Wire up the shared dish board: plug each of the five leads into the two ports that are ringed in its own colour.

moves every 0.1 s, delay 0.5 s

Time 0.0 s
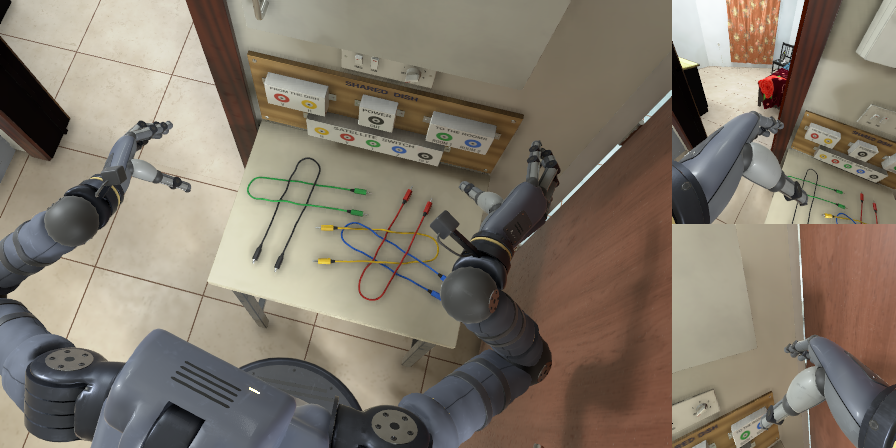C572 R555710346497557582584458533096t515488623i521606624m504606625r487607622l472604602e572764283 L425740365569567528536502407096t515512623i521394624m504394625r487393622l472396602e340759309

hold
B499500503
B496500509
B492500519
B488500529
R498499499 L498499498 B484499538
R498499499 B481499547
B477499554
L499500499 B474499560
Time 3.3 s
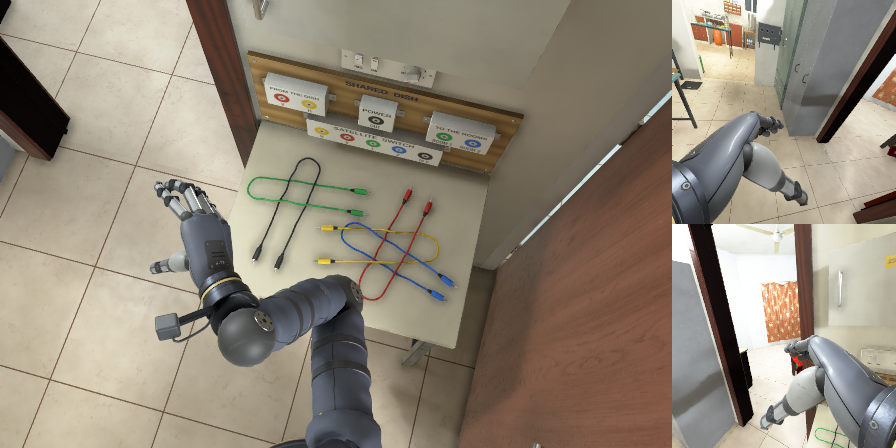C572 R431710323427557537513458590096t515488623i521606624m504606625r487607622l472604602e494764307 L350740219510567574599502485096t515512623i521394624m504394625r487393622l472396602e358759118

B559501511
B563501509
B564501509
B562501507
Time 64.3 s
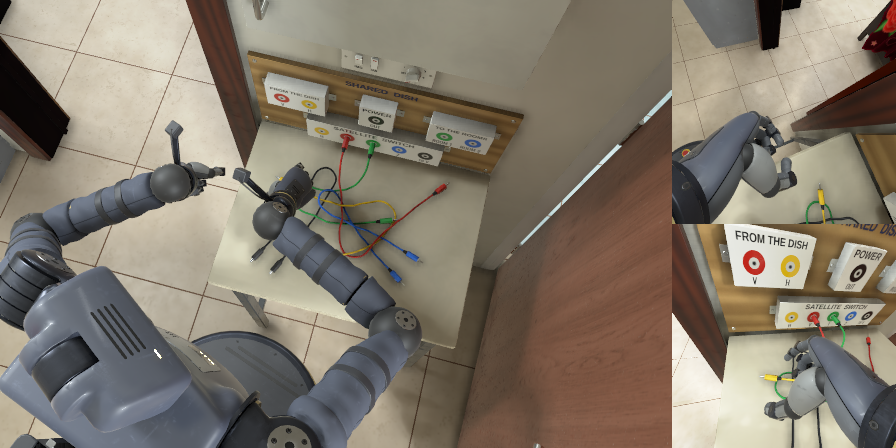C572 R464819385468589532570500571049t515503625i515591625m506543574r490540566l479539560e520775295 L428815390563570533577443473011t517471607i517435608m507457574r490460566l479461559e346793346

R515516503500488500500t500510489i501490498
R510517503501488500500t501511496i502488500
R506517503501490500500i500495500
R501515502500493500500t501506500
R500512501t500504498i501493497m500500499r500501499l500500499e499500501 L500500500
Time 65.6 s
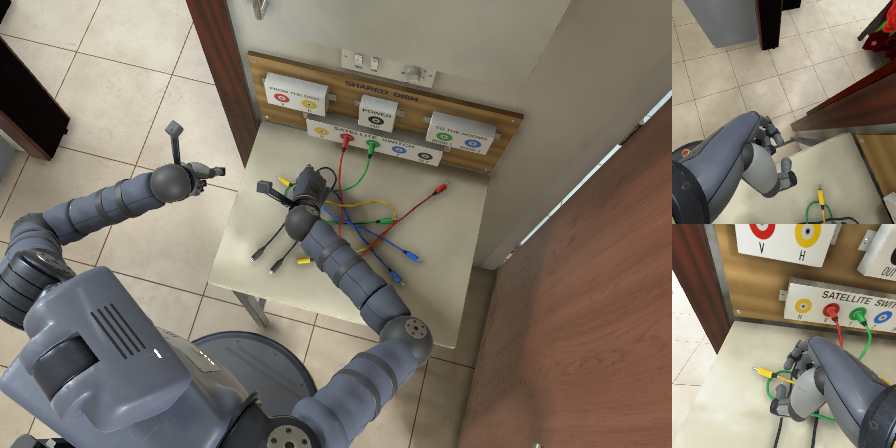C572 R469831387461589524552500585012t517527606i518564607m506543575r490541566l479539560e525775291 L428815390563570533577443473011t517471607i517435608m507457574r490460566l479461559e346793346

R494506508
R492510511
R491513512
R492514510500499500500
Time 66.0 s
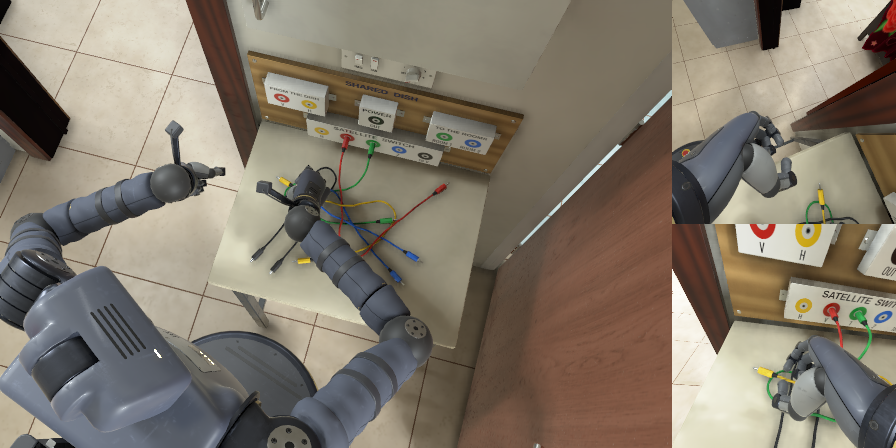C572 R469831387461589524552500585009t517530606i518564608m506543574r490540566l478539559e524775291 L428815390564570533577443473011t517471607i517435608m507457574r490460566l479461559e346793346

R495514507
R498512504
R499509502
R500505500
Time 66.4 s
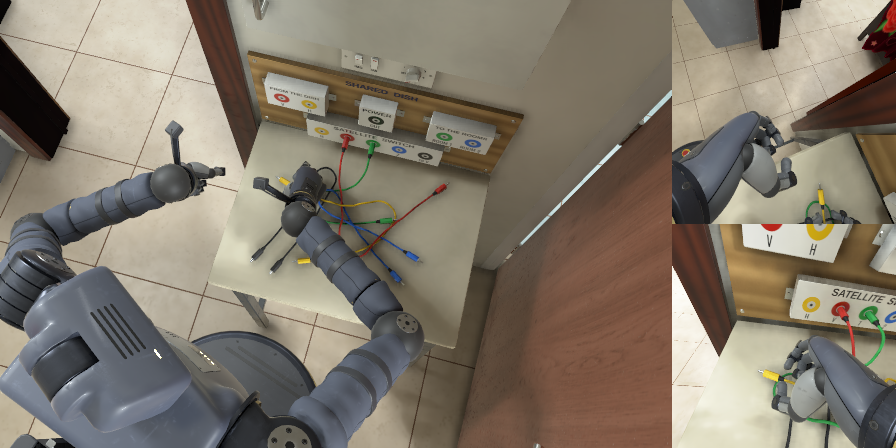C572 R466835391461589523552500585010t517529607i518565608m506543575r490540566l479539560e519777294 L428815390563570533577443473011t517471607i517435608m507457574r490460566l479461559e346793346

Rr500501500
hold
Rr499501501
hold
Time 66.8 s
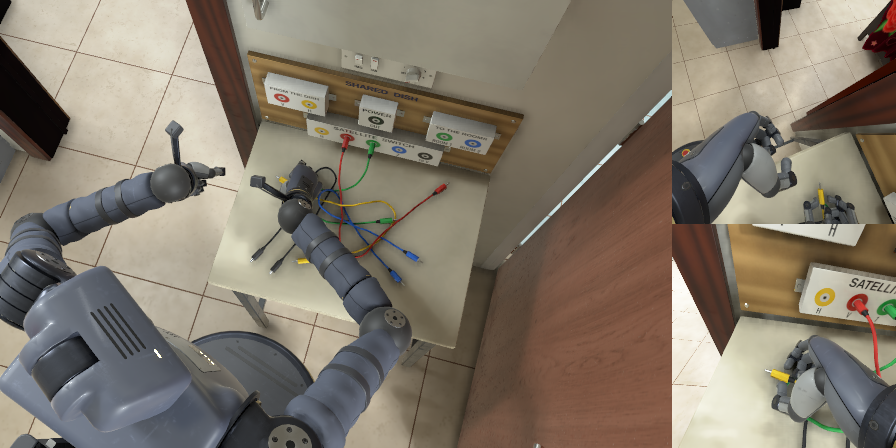C572 R465840393461589523551500586010t517529607i518565608m506543575r490540566l479539560e516779296 L428815390563570533577443473011t517471607i517435608m507457574r490460566l479461559e346793346

hold
Rt501499500
Rt500501500i500498500
Rt500504500i500495500
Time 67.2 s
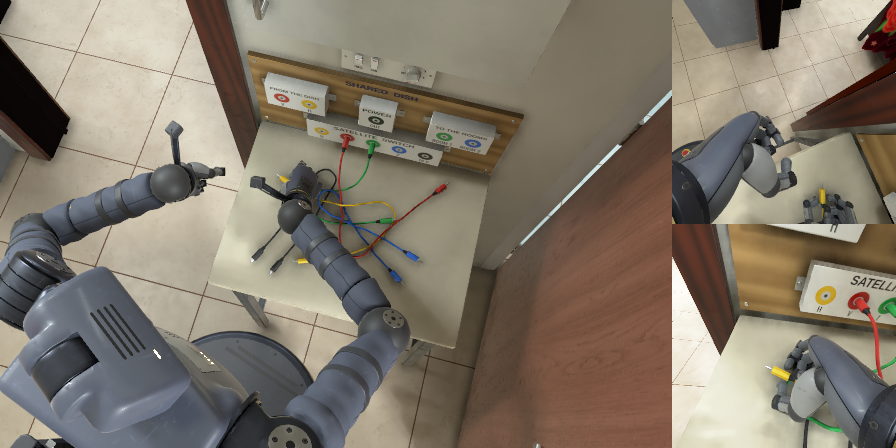C572 R465840393461589523551500586010t517529606i518565608m506543575r490540566l479539560e515779296 L428815390564570533577443473011t517471607i517435608m507457574r490460566l479461559e346793346

hold
Rt500504500i501495500
Ri501495500
Rt500502500i501495500
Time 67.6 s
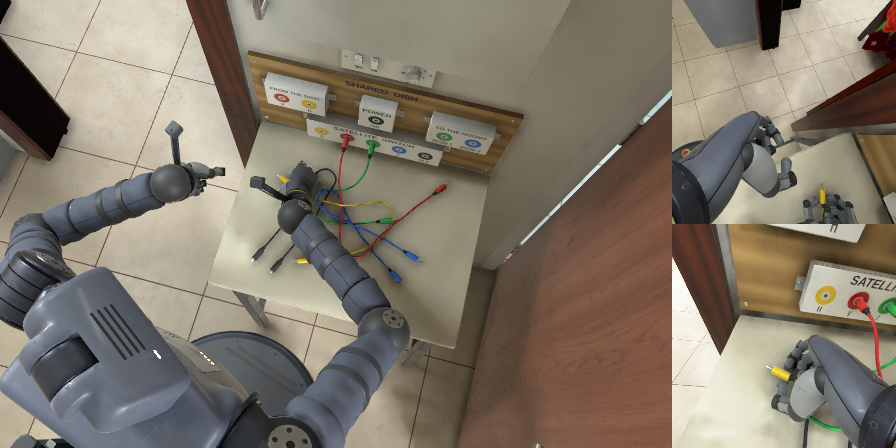C572 R465840393461589523551500586009t518530606i518564608m506543575r490540566l479539560e515779296 L428815390564570533577443473011t517471607i517435608m507457574r490460566l479461559e346793346

Rt500501499i500498499
Rt502513492i503486491m500500498r500500498l500500498
Rt503525483i505476481m500500497r500500497
Rt504530477i507473476m500500497l501500497
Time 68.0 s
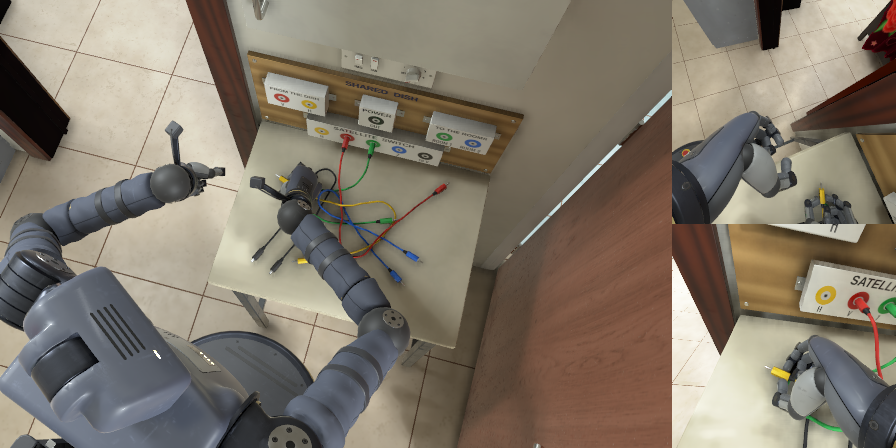C572 R465840393461589523551500586003t518533607i518559608m506543575r490540566l479539560e515779296 L428815390564570533577443473011t517471607i517435608m507457574r490460566l479461559e346793346

Rt504529478i507473477m500500497r500500497
Rm500500497r500500497l501501497
Rt505529478m500500497
Ri507472477m500500497r500500497l500500498
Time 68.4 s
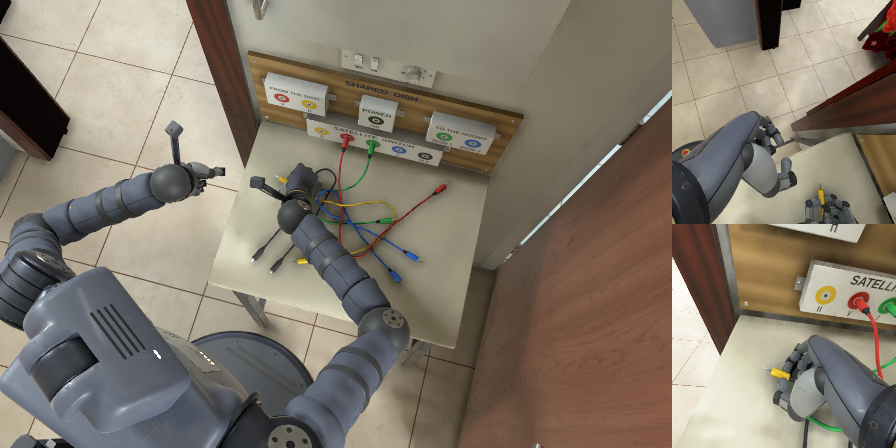C572 R465841393462589523551500586000t518535605i519556607m507543573r490541565l478539558e515779296 L428815390563570533577443473011t517471607i517435608m507457574r490460566l479461559e346793346

Rm500500497l500500498
R500500500
Ri507471476m500500497r500501497l500501498
hold
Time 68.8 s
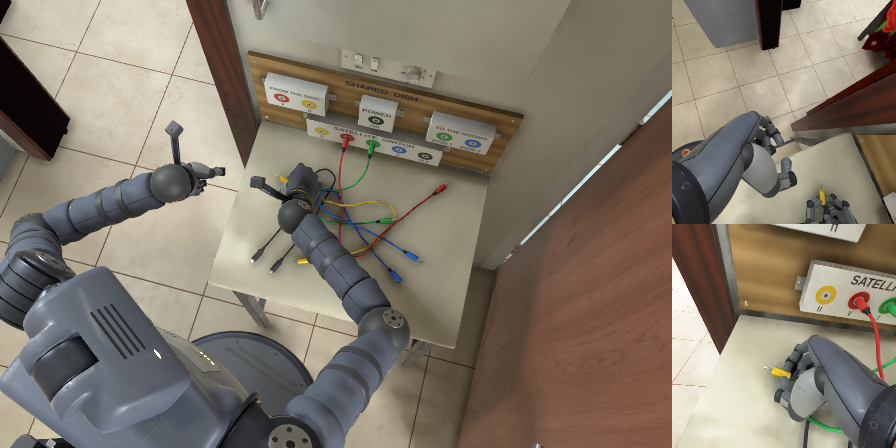C572 R465841393461589523551500586000t518537605i519557607m507543569r490541562l479540555e515779296 L428815390564570533577443473011t517471607i517435608m507457574r490460566l479461559e346793346

hold
Rm500501498r500501498l500501499
hold
hold
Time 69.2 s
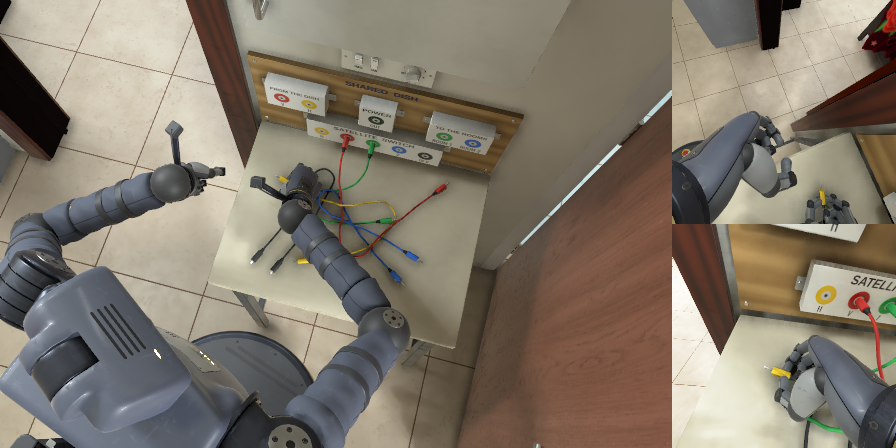C572 R465841393461589523551500586000t518537605i519557607m507543566r490541559l478540553e515779296 L428815390564570533577443473011t517471607i517435608m507457574r490460566l479461559e346793346

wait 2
R501490499500501501500e506494501 L498499503500500501500
R502481499500502501500 L496497505
R503478499498506504500 L496496507500501501500
R502480499496510507500 L496497506500501501500
R502480499496513509500 L495497506500501501500
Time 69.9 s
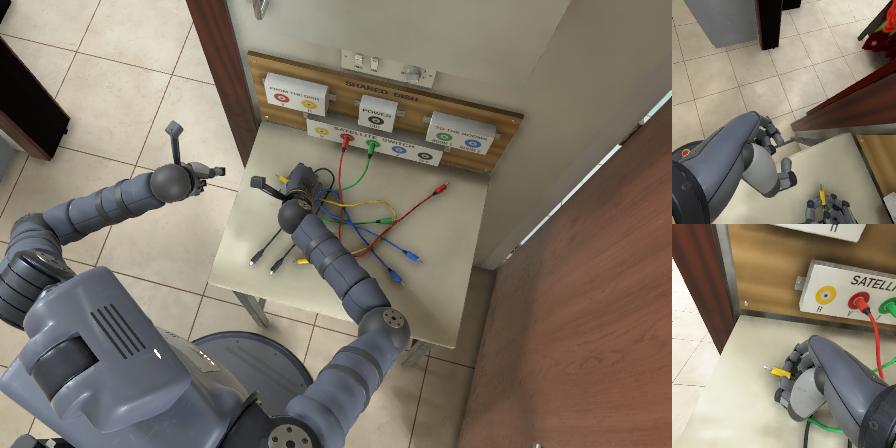C572 R465841393461589523551500586000t518537605i519557607m507544563r490542556l478542551e515779296 L428815390564570533577443473011t517471607i517435608m507457574r490460566l479461559e346793346

R502480499495514510500 L495497507500501501500
R502481499495514511500 L495497508500501502500
R502481499495514510500e501496502 L494496509
R503482498495515510500e501496503 L494495509501501502500
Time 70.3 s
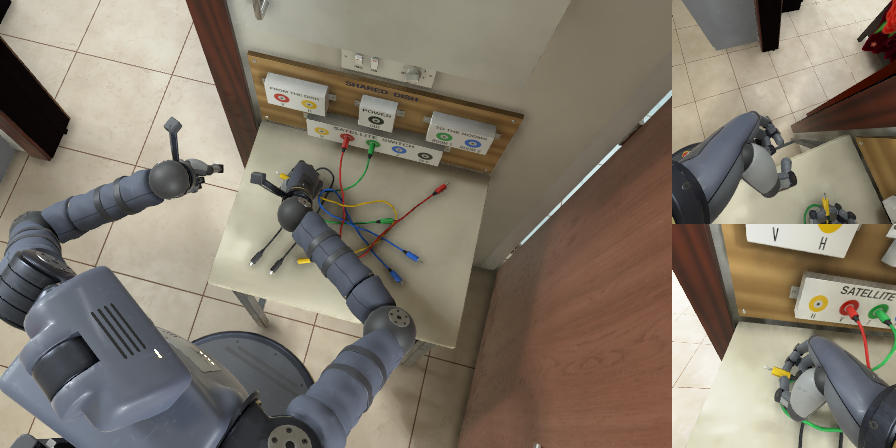C572 R466832393458588524558505581000t518537605i519557607m507544563r490542556l478542551e518776296 L426813393563571532578444472011t517471607i517435608m507457574r490460566l479461559e345791347

R503480499495515510500 L494495509
R503481499495515510500 L494496509500501502500
R504481499495514510500 L494496509
R505482499495514511500 L495497507500501501500
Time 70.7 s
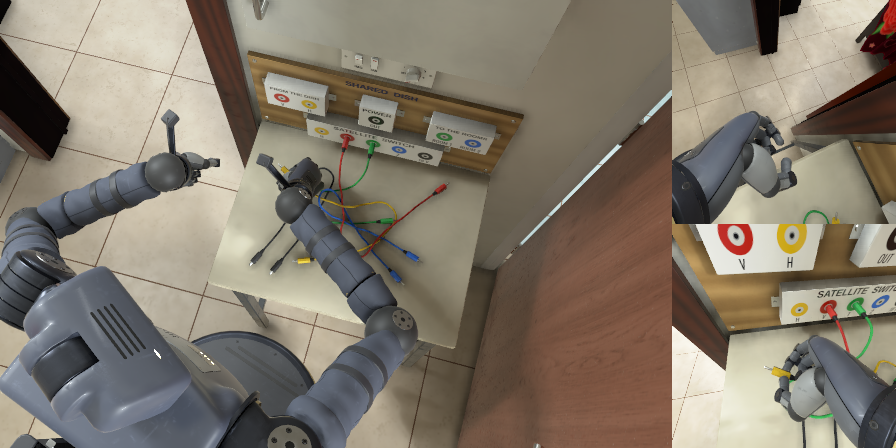C572 R466825392451583527570519569000t518537605i519557607m507544563r490542556l478542551e519776296 L424812396562572532579445471011t517471607i517435608m507457574r490460566l479461559e344790349

R507482500495515511500 L497498505
R509484501495515510500 L498498503500501501500
R511488503494514510500 L498498503
R515494505494514510500 L497499503
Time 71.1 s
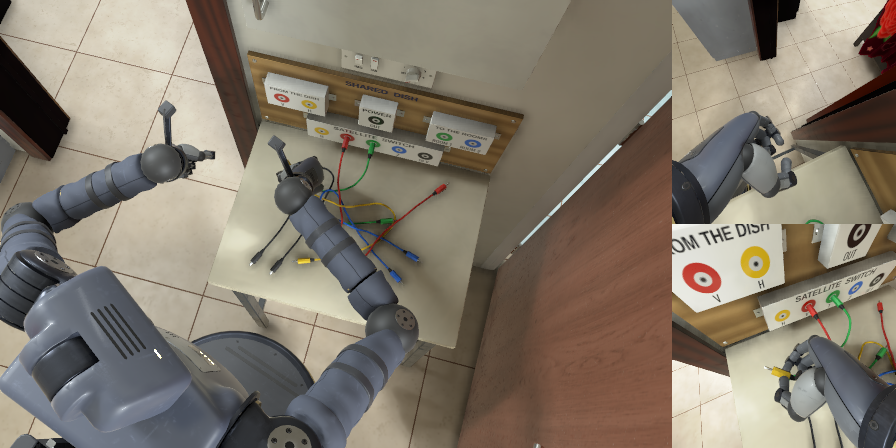C572 R467816392446578533580535550000t518537605i519557607m507544563r490542556l478542551e519775297 L421810400560573531580448470011t517471607i517435608m507457574r490460566l479461559e343788350

R517500507495515510500e499498502 L498499504
R515506508495515510500 L498499503500500501500
R512509510495515510500
R509512511495514510500
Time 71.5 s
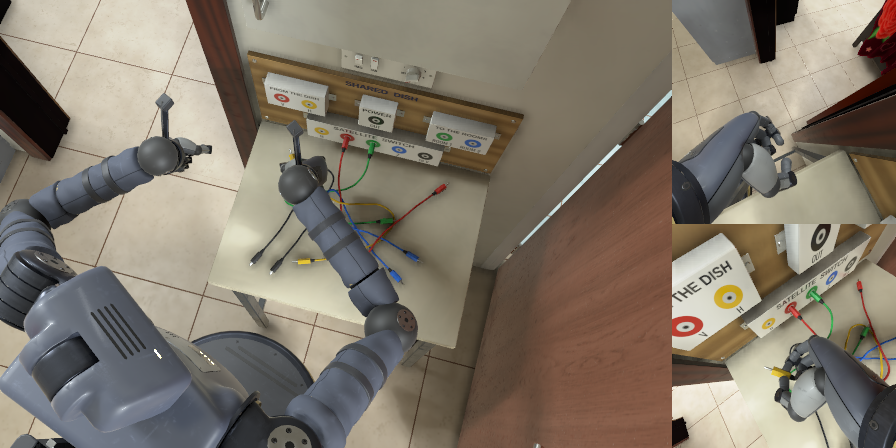C572 R471809393442571539582550529000t517537605i519557607m507544563r490542556l478542551e518774298 L420809402560574530580448469011t517471607i517435608m507457574r490460566l479461559e342786351

R507513512495514510500 L499499501
R506513512496512508500
R504513512497510506500 L499499501
R503511510 L500499501500501500500
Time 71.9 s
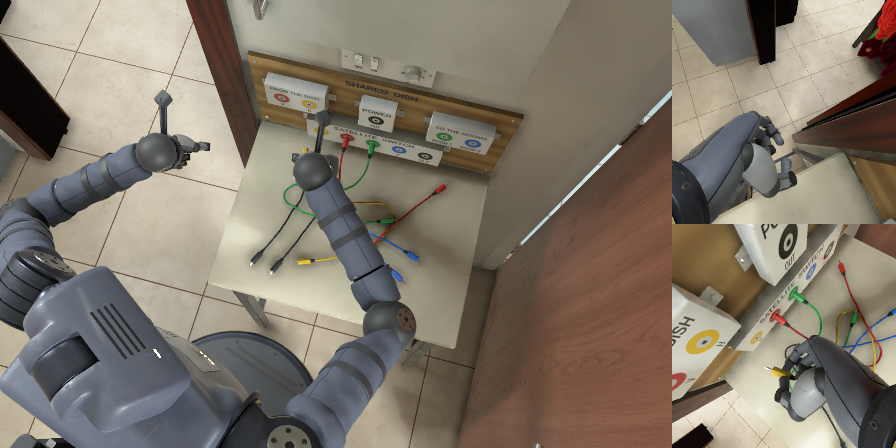C572 R477810396441566546577564507000t517537605i519557607m507544563r490542556l478542551e516775299 L419809403559575530580449469011t517471607i517435608m507457574r490460566l479461559e342786352

R503508508500502501500
R502505505 L500500500
R501503503
R501502502
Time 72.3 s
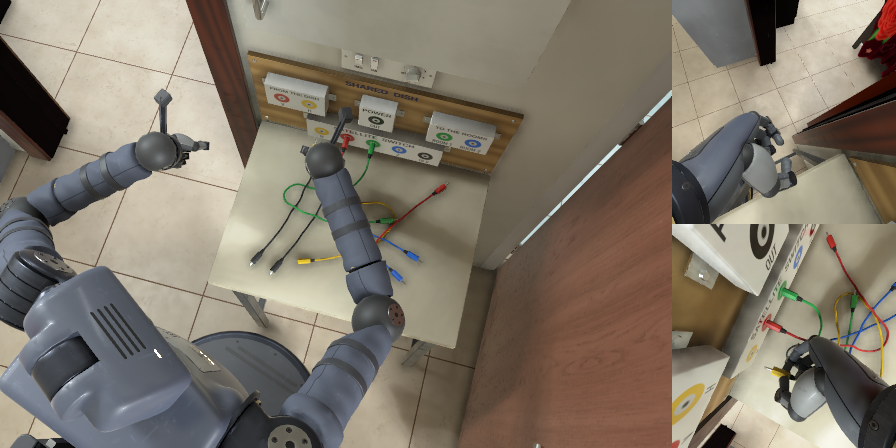C572 R480816402442561554566574487000t517537605i519557607m507544563r490542556l478542551e511775302 L419809404559575530580449469011t517471607i517435608m507457574r490460566l479461559e341786352

hold
R500500501
hold
hold
